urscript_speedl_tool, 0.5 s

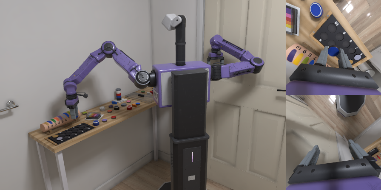R 530 477 1909, 0 100 0, -98 0 -19, 94. L -475 652 1520, 1 100 0, -10 0 -99, 35. Base. Camera 756, -2 33 94, 100 5 0

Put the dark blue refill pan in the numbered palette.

speedl(in_tool([0.000, 0.000, 0.000, 0.00, 0.00, 0.00]), a=5) # right
rq_move(0) # right
speedl(in_tool([-0.106, 0.110, 0.090, -0.01, 0.00, -0.24]), a=5) # left
rq_move(175) # left
set_base([0.000, 0.000, 0.000])
